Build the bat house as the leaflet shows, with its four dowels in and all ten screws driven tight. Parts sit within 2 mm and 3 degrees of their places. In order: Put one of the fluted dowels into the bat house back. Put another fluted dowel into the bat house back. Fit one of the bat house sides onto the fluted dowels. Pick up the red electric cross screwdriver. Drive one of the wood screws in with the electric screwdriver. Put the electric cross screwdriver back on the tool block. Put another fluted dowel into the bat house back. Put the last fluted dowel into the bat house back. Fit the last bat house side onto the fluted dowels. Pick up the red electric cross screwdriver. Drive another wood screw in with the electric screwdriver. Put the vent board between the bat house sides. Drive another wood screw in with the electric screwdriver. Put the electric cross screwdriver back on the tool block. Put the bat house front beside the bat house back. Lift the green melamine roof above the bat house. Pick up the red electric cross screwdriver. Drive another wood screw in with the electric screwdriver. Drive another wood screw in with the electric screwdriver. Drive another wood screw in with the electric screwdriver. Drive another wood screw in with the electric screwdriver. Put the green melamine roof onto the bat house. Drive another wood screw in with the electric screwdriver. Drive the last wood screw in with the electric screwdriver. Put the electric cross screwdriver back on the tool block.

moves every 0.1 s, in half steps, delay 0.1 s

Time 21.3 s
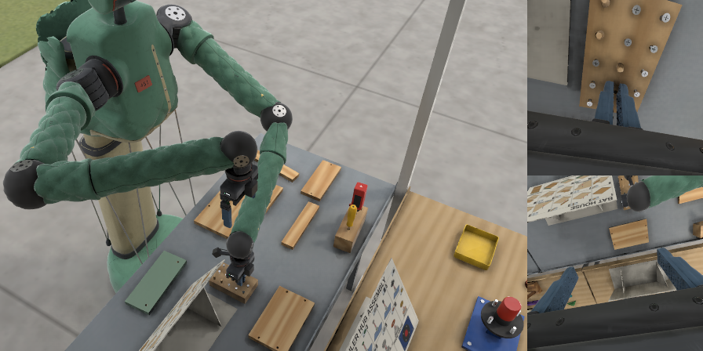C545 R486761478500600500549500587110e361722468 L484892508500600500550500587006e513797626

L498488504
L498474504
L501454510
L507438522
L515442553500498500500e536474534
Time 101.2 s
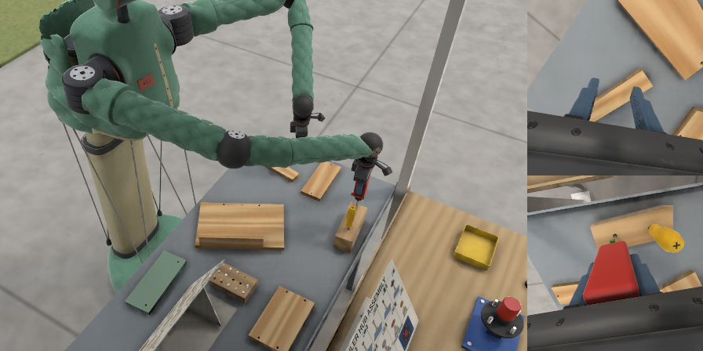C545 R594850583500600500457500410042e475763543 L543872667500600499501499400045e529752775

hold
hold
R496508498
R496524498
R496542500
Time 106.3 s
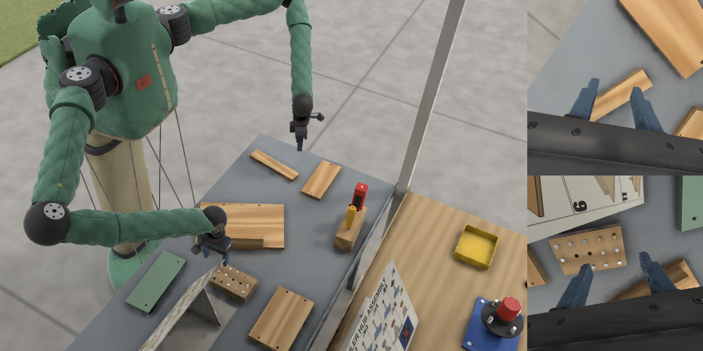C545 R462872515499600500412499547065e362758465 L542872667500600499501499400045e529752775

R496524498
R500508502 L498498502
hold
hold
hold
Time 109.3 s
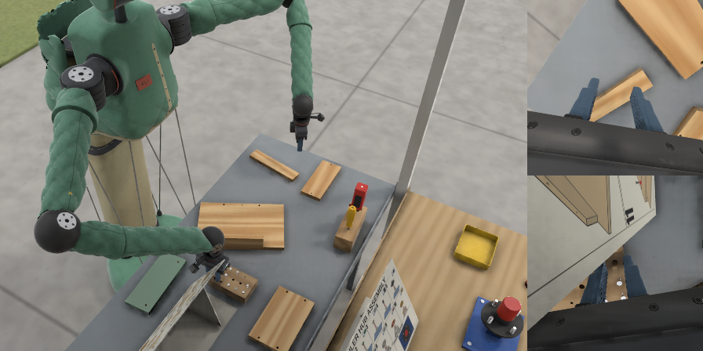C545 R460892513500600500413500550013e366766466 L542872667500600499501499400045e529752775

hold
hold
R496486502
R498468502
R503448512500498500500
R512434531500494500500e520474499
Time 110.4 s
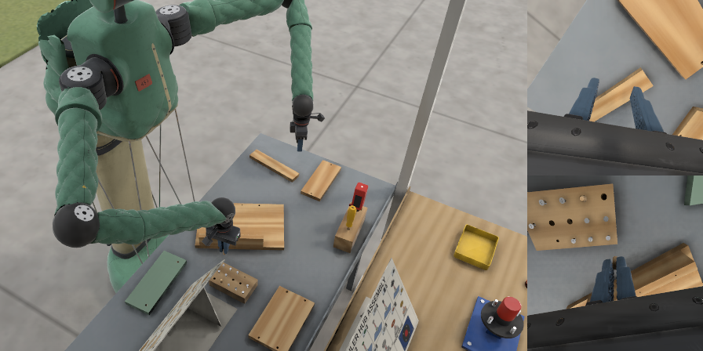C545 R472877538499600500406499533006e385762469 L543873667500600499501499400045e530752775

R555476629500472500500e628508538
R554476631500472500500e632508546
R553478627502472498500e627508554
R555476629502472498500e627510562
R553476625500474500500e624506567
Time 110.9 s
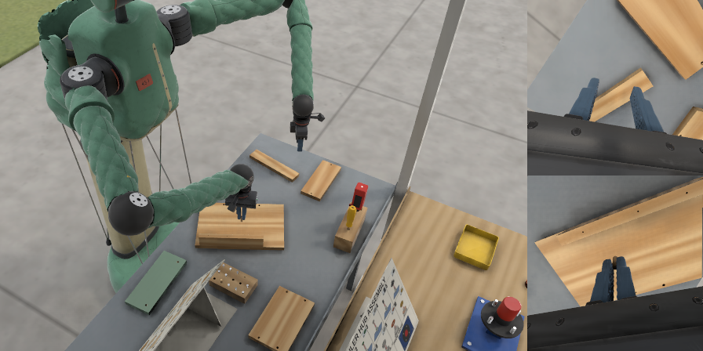C545 R485872569500600500401500511006e411763478 L543872667500600499500499400045e529752775

R554478631500472500500e628506578
R555478629500472498500e619508583
R546504607502478498500e596520576
R535542586502482500500
R519574549502488500500
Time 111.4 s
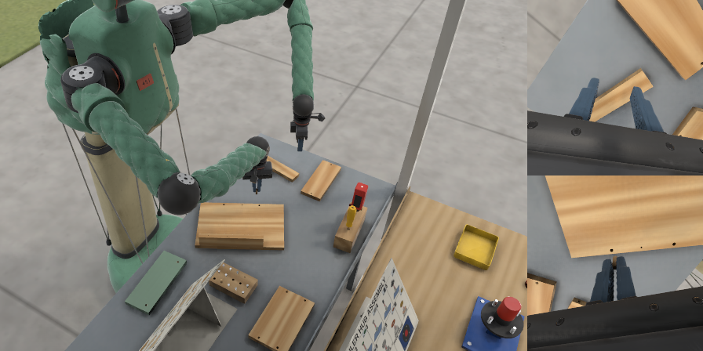C545 R498870600500600500401499488006e440764497 L543873667500600499501499400045e530752775

R505582518
R496570500500500498500
R496546498e507532514
R498520498
hold
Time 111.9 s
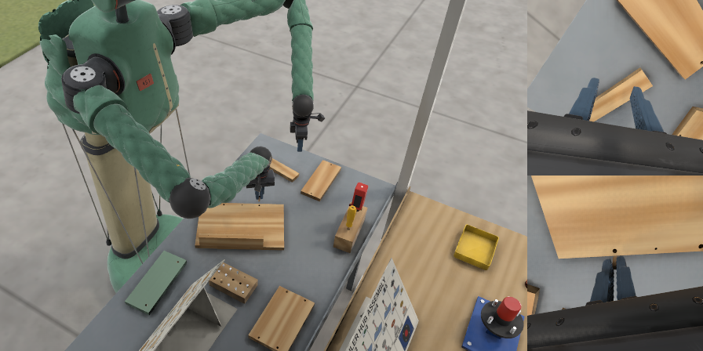C545 R500887604500600500401500485006e446776504 L543872667500600499501499400045e530752775

hold
R498498500
hold
hold
hold
R494496498
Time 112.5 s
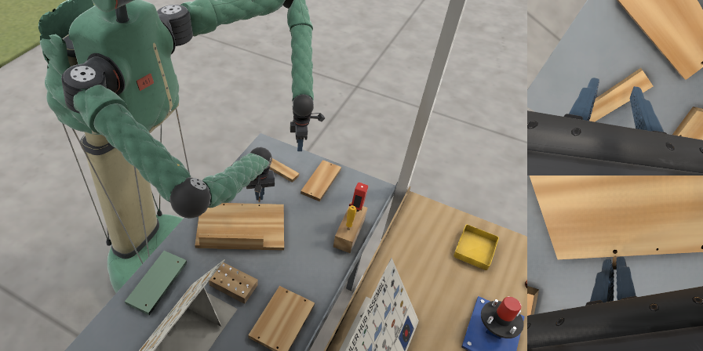C545 R500887604500600500401500485006e446776505 L543873667500600499501499400045e530752775

hold
hold
hold
R498500500
R498504500
R498506500
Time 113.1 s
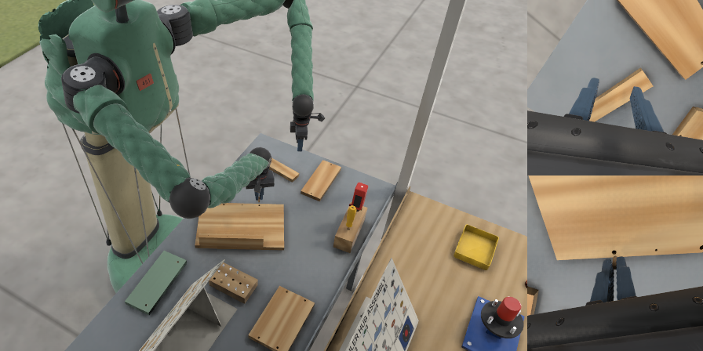C545 R500887604500600500401500485006e446776505 L543873667500600499501499400045e530752775

R498508500
R498508500
R498510500
R500510500
R500510500
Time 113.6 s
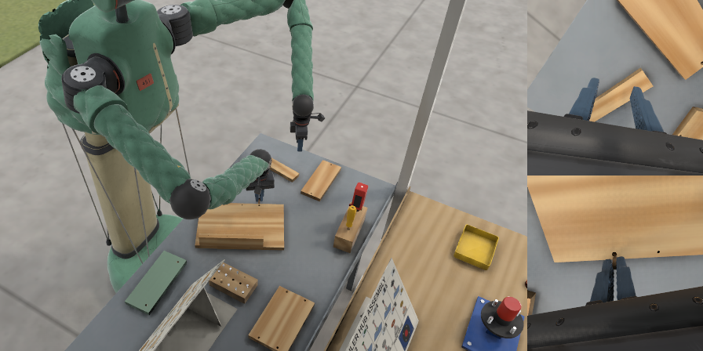C545 R500890604500600500401500485006e446778505 L543873667500600499501499400045e530752775

R498508498
R496508498
R496510500
R496510500
R496510500
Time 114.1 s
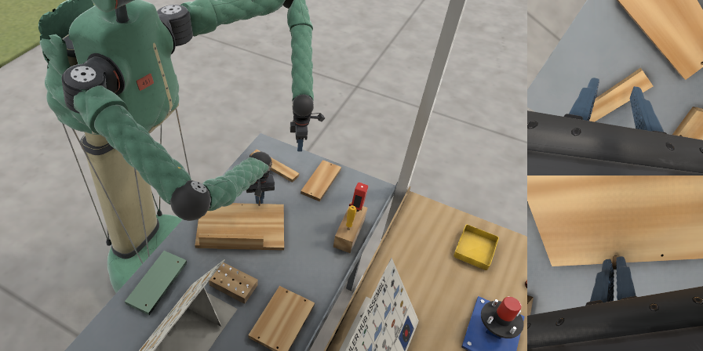C545 R500893604500600500401500485006e446780506 L543873667500600499501499400045e530752775

R498510500
R498514500
R498516500e509510513
R498496500e504502504
Re500502500
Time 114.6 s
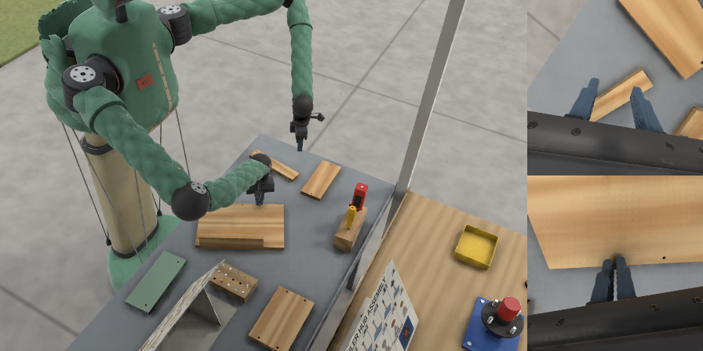C545 R500895604500600500401500485006e446781506 L543872667500600499501499400045e530752775

hold
hold
hold
hold
R496498500
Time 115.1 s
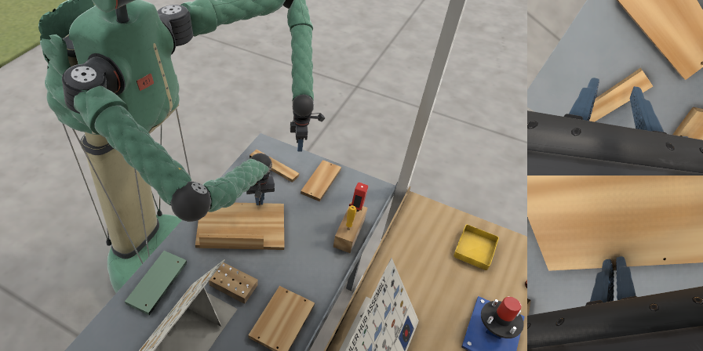C545 R500895604500600500401500485006e446781506 L543872667500600499501499400045e530752775

hold
hold
hold
R498494498500500500517 L496496500500500500478
hold
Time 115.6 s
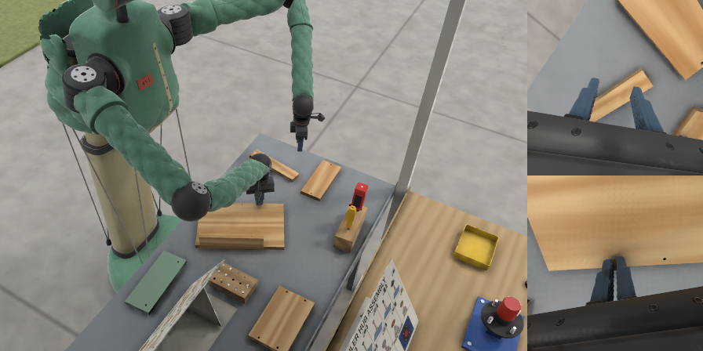C545 R500895604500600500401500485006e446781506 L543873667500600499501499400045e530752775

hold
hold
hold
R498486500 L493498490500498500500e509510482
R496468500 L486496473500496500500e511526479
R496442496 L469496444498490504500e523532457
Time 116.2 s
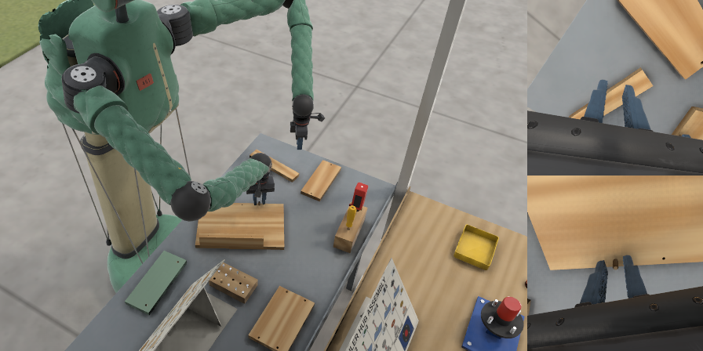C545 R500894604500600500401499485023e446781506 L542873666500600499501499400023e530752775

R497422488 L453496413498484506500e538524426
R497416456 L441494386496480506500e548520397
R495420416 L433492372496476508500e549520383
R493430383 L430496368496474508500e543530380
R493434371 L430494368496476508500e537532378
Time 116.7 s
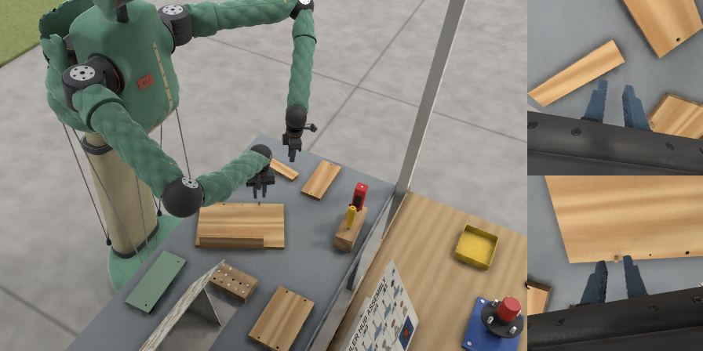C545 R500876596500600500401500485023e440768497 L531872643495600496516497401023e539757757

R493434371 L431494370493476510500e531530380
R491436375 L433494374493476510500e525530379
R493432371 L433494372494474508500e519534375
R495432374 L433492372496476508500e513534375
R494432369500500500500 L432496368495476510500e508536370
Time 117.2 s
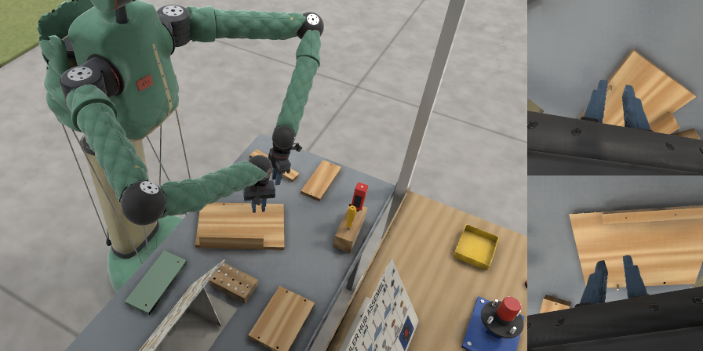C545 R499860563500600500401500485023e417754481 L515871609490599490538495408023e546764727

R493434371 L433496370496476508500e501538378
R494432367 L432494368494474508500e493538373
R493436373 L433494372494476508500e487540379
R493432373 L433492370494476508500e481540379
R495432374 L435494372494476508500e475542380
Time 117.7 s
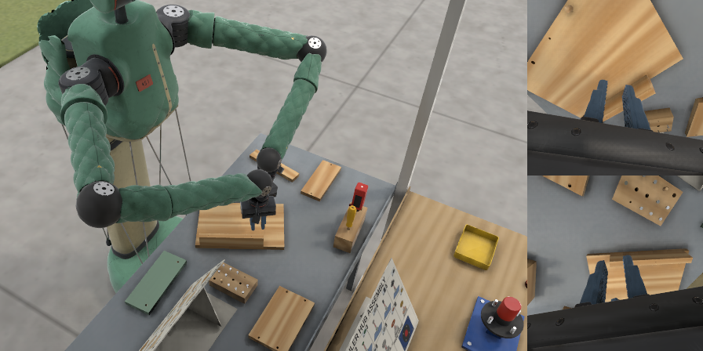C545 R498843528500600500401500484023e394744471 L498871575485597484557495418023e547772695

R495434376 L435494374494474508500e469538380
R495436378 L437494374494476508500e465538386
R496440390 L435494372494476508500e459538387
R497448408 L435496374493476510500e452538389
R498460434 L437492374494474508500e446534389
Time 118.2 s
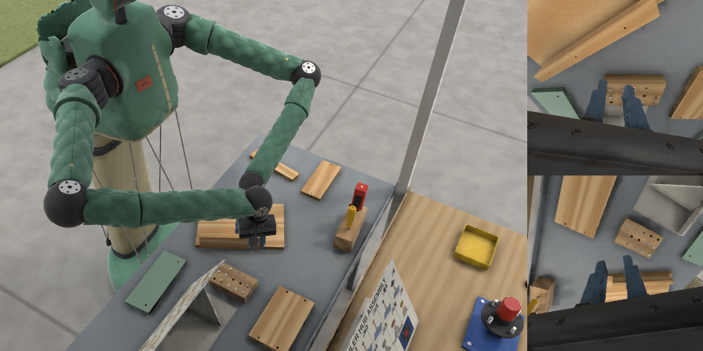C545 R498826493500600501401500485023e376738468 L480870537482595475576497435023e537782660

R498472458 L439494374494476508500e440536390
R499484480 L446508393496480506500e439540404
L462530424496484504500e446546429
L478540457496490502500e461542456
R500496506 L493534486
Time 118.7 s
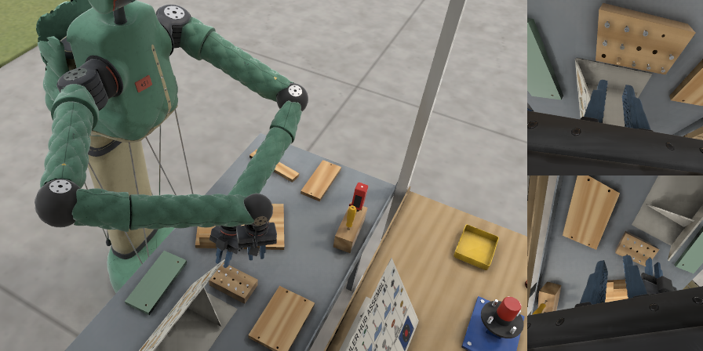C545 R497822484500600500401500485023e375737467 L467872511481593469586500448023e526788641

L502520500
hold
L500500504
L498498504500500500500
hold
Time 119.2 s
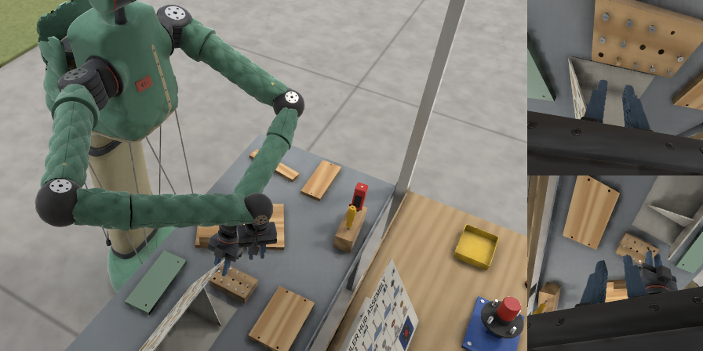C545 R497822485500600500401500485023e375737467 L466878508482593468587500450023e524792639

hold
R500496504
R502496508 L502496506
R502494508 L504496506
hold
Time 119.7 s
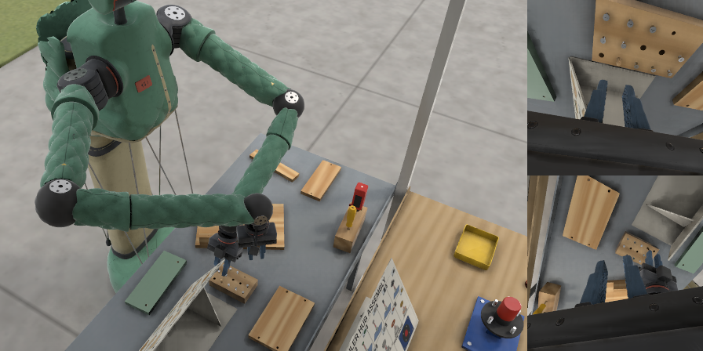C545 R497822485500600500401500485023e375737467 L466878508481593468587500450023e524792639

R500496504
hold
hold
L498506504
L498522504
L498540502
